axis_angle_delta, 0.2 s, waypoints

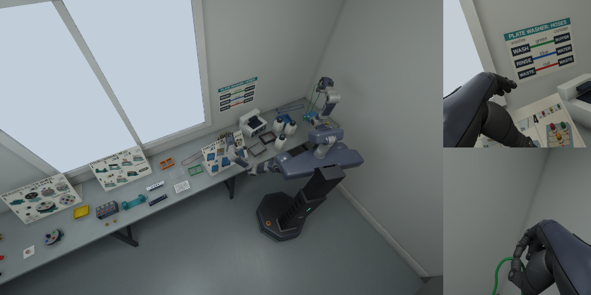R 530 -190 713, 76 -3 -64, 57 -42 70, 0, tips 18 37 107, 20 51 109, 7 44 68, -10 42 60, -22 40 55. L 439 471 323, 60 -34 -72, -80 -20 -57, 96, tips 15 12 123, 21 -106 124, 4 -106 125, -13 -107 122, -28 -104 102. Base. Camera -550 762 1580, 59 -11 -80, -20 -98 -1

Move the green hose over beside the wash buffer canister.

right position: 0.0 0.1 0.0; thumb: 0.0 0.3 -0.1; index: 0.0 -0.3 -0.2; middle: 0.0 0.0 0.0; ring: 0.0 0.0 -0.1; little: 0.1 0.0 -0.1
left position: 0.0 0.1 0.0
base: 0.0 -0.1 0.0
